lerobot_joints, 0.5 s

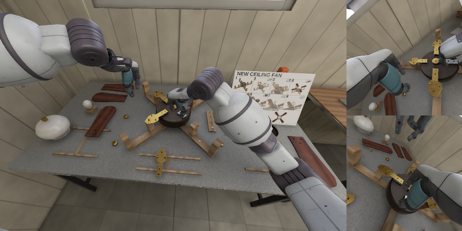R joints 72 24 -46 118 45 -86 11, 645 63 160, 6 -1 -100, 61 79 3, 19, tips 22 30 153, 22 86 155, 9 54 93. L joints 131 70 -100 129 62 -70 63, 643 261 275, 0 0 -100, -100 4 0, 20, tips 22 -30 153, 23 -86 155, 8 -54 93. Torso joints 423. Base. Camera 219 13 613, 66 11 -75, 16 -99 0
{"right_j1.pos": 72.0, "right_j2.pos": 23.6, "right_j3.pos": -46.3, "right_j4.pos": 117.6, "right_j5.pos": 45.2, "right_j6.pos": -85.7, "right_j7.pos": 10.7, "right_grip.pos": 16, "right_thumb_x.pos": 21.6, "right_thumb_y.pos": 30.1, "right_thumb_z.pos": 153.4, "right_index_x.pos": 22.4, "right_index_y.pos": 85.9, "right_index_z.pos": 155.1, "right_middle_x.pos": 9.0, "right_middle_y.pos": 53.8, "right_middle_z.pos": 92.9, "left_j1.pos": 131.0, "left_j2.pos": 69.5, "left_j3.pos": -99.6, "left_j4.pos": 129.3, "left_j5.pos": 62.3, "left_j6.pos": -70.2, "left_j7.pos": 63.3, "left_grip.pos": 17, "left_thumb_x.pos": 21.7, "left_thumb_y.pos": -29.7, "left_thumb_z.pos": 153.3, "left_index_x.pos": 22.5, "left_index_y.pos": -86.1, "left_index_z.pos": 154.6, "left_middle_x.pos": 8.4, "left_middle_y.pos": -53.9, "left_middle_z.pos": 92.9, "t1.pos": 422.8, "forward.pos": 0.0, "left.pos": 0.0, "turn_left.pos": 0.0}

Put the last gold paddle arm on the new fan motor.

{"right_j1.pos": 65.8, "right_j2.pos": 26.2, "right_j3.pos": -52.5, "right_j4.pos": 126.1, "right_j5.pos": 51.7, "right_j6.pos": -82.0, "right_j7.pos": 0.7, "right_grip.pos": 16, "right_thumb_x.pos": 21.4, "right_thumb_y.pos": 30.2, "right_thumb_z.pos": 153.4, "right_index_x.pos": 22.1, "right_index_y.pos": 86.5, "right_index_z.pos": 154.9, "right_middle_x.pos": 9.0, "right_middle_y.pos": 53.9, "right_middle_z.pos": 92.3, "left_j1.pos": 131.0, "left_j2.pos": 69.5, "left_j3.pos": -99.6, "left_j4.pos": 129.2, "left_j5.pos": 62.2, "left_j6.pos": -70.2, "left_j7.pos": 63.3, "left_grip.pos": 17, "left_thumb_x.pos": 21.8, "left_thumb_y.pos": -29.6, "left_thumb_z.pos": 153.3, "left_index_x.pos": 22.5, "left_index_y.pos": -86.1, "left_index_z.pos": 154.6, "left_middle_x.pos": 8.4, "left_middle_y.pos": -54.0, "left_middle_z.pos": 93.1, "t1.pos": 423.3, "forward.pos": 0.0, "left.pos": 0.0, "turn_left.pos": 0.0}
